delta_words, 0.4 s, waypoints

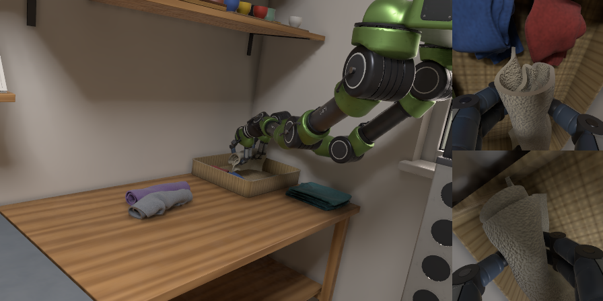R 190 444 1829, -23 95 20, 40 28 -87, 13, tips 0 -15 145, 12 15 146, -12 17 146. L 110 440 1694, -10 93 34, -75 -30 59, 15, tips 0 17 145, 12 -15 146, -12 -15 146. Base. Camera 533, 3 23 97, 99 -13 0

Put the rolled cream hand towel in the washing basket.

R right 4 down 14 near 2 tipright 1 close 12t500507497i500494498m500493498 L down 14 near 2 tipnear 1 cw 1 close 14t500492497i500505498m500505498 B500501500
